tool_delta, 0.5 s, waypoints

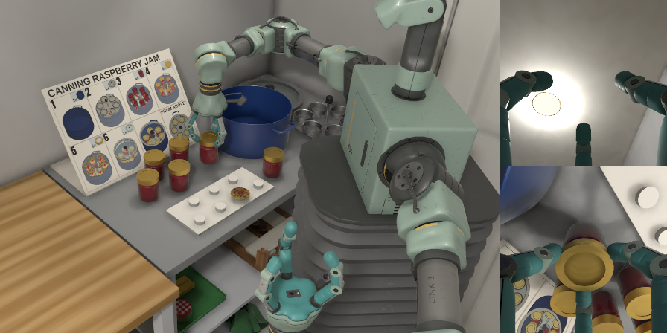R -69 822 1278, 0 100 0, -35 0 -94, 52, tips 0 -32 146, 29 18 146, -30 17 146. L 100 532 538, 0 -100 0, -19 0 98, 72, tips 0 44 146, 38 -22 146, -38 -22 146. Base. Camera 926, 3 58 81, 100 -6 0

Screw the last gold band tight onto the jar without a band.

R538571400500500407485t500515495i479490492m521490492 L501499500500500500501t500500500i500500500m500500500 B500500500
